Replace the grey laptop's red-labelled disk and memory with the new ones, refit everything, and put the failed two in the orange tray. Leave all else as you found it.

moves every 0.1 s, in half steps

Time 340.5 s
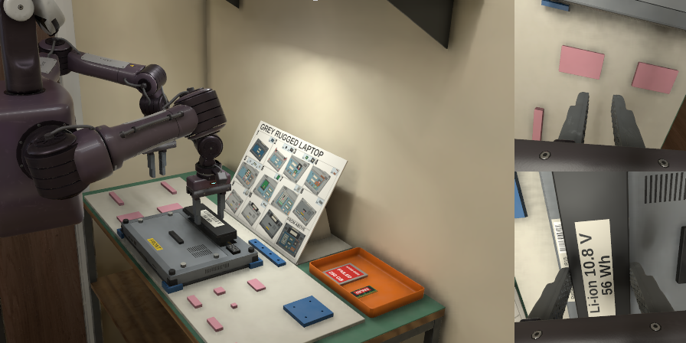C522 R470682613500600500414500448059e470588542 L428670663500600500421500438023e357583673

R498502499504500495500
R497504498505500496500
R500504497505500496500
R500504497505500496500
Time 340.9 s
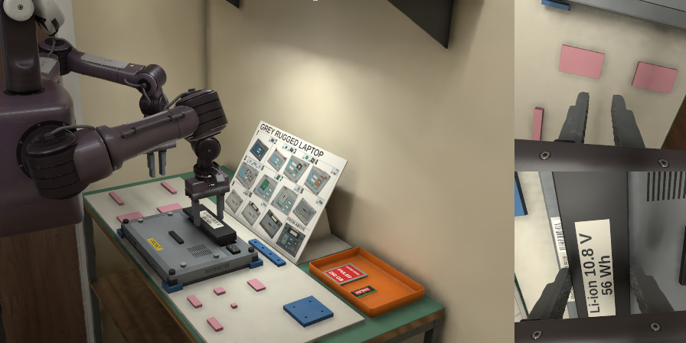C522 R470684613503600503415504448059e471588541 L428670664500600500421500438023e357583673

R500504497505500496500
R496502495
R497500490
R497500493497500500500
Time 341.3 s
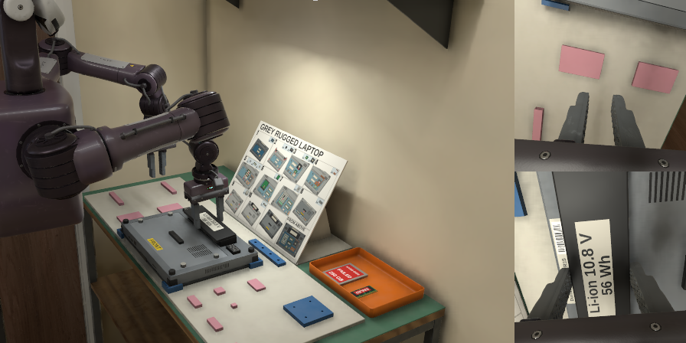C522 R469685613504600505415506448059e472589540 L428670664500600500421500438023e357583673

R498500496493500503500
R500500497494500505500
R500502500495500506500
R500510500496500505500
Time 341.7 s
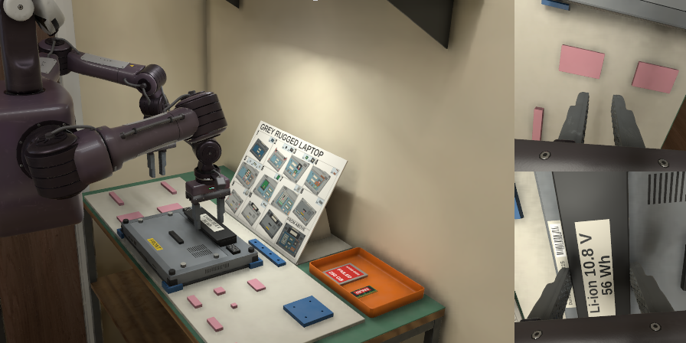C522 R470686613501600501415502448059e470590542 L428670664500600500421500438023e357583673

R498514499
R498510496
hold
hold
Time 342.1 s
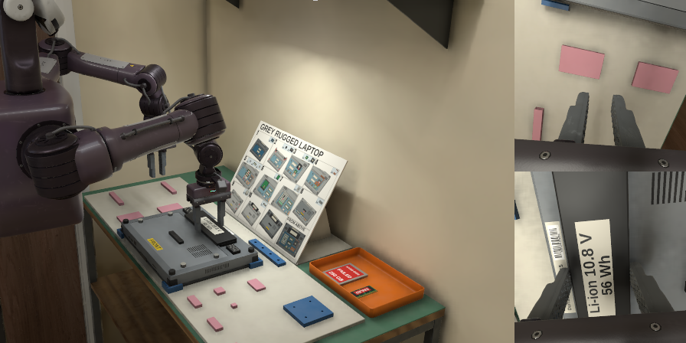C522 R470688613500600500415500448059e470591543 L428670664500600500421500438023e357583673

R498508496
R498518496
R498524496
R498524496
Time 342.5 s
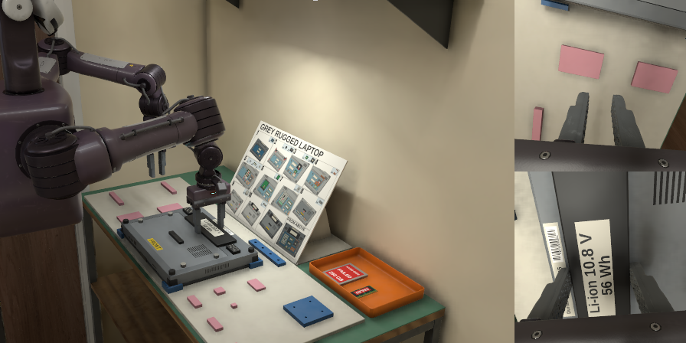C522 R470690613500600500414500448059e470592544 L428670663500600500421500438023e357583673

R498524496
hold
hold
R498514496
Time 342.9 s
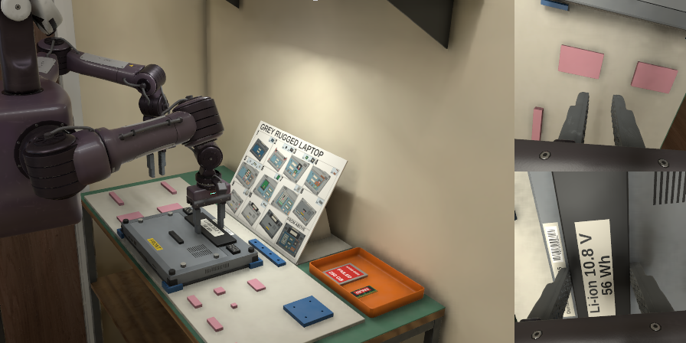C522 R470690613500600500414500448059e470592544 L428670663500600500421500438023e358583673

R498506496
R498498496
R498492496
hold
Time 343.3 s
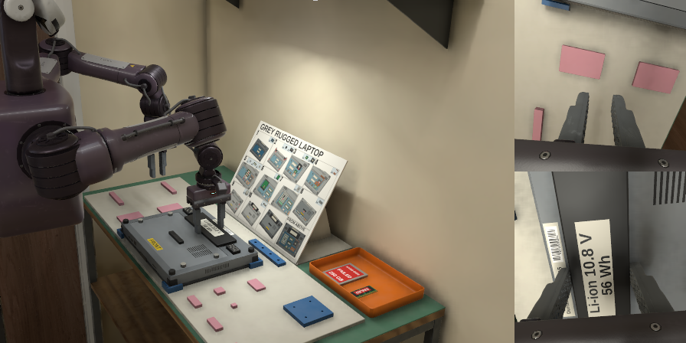C522 R470690613500600500414500448059e470592543 L428670664500600500421500438023e358583673

hold
R498492496500500500517
hold
hold
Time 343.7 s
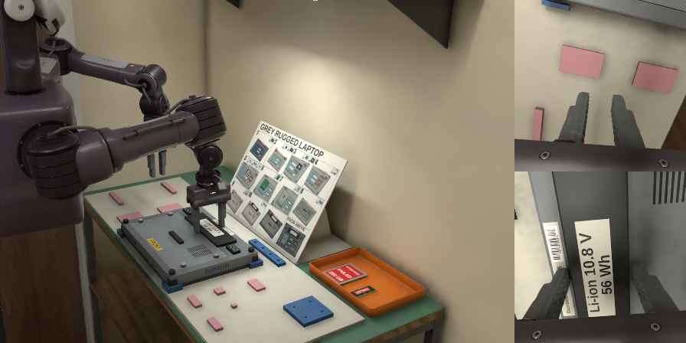C522 R470689613500600500414500448072e470592543 L428670664500600500421500438023e357583673

hold
R500500497
hold
R501490496
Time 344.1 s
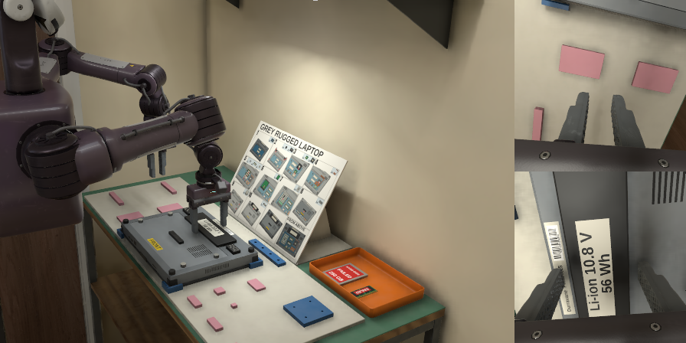C522 R470689613500600500414500448076e470592543 L428670664500600500421500438023e357583673

R499468492
R502454480500498500500
R507454463500496500500
R514460443500494500500e523468450
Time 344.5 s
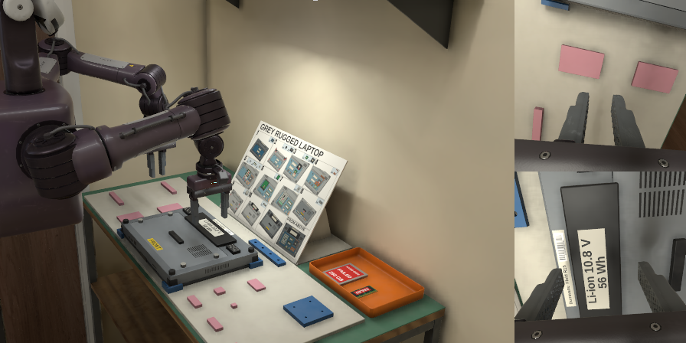C522 R471681609500600500415500447076e473587538 L428670664500600500421500438023e357583673

R519468422500492500500e529468432
R523472410500492500500
R523474406500492500500
R521474406500490500500
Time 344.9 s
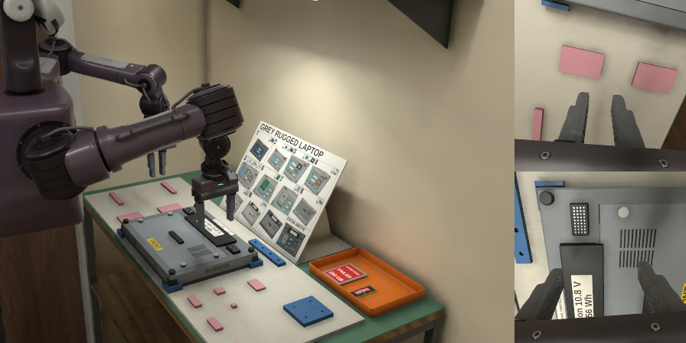C522 R476674591500600501419501442076e479581520 L428670663500600500421500438023e357583673

R522476408499490502500e512476418
R524476409499492502500e500460421
R521474409500492500500e494462419
R519478420500492500500
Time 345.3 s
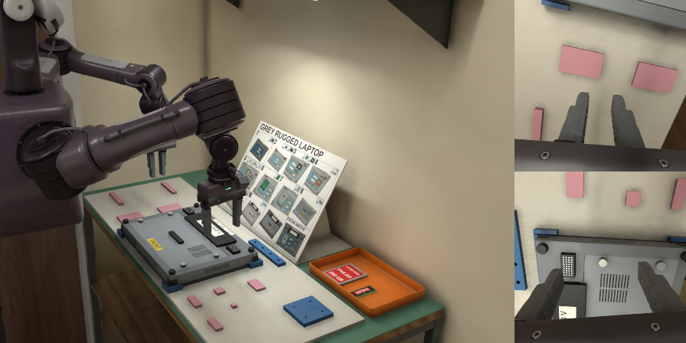C522 R481668569500600501423500436076e480573501 L428670664500600500421500438023e357583673

R516484437498494499500
R509490460
R503496482
hold
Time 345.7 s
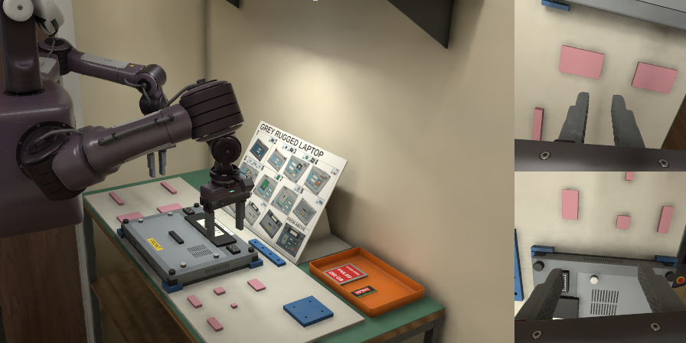C522 R483667562500600500425500434076e479572492 L428670663500600500421500438023e357583673

R498498499
hold
hold
hold
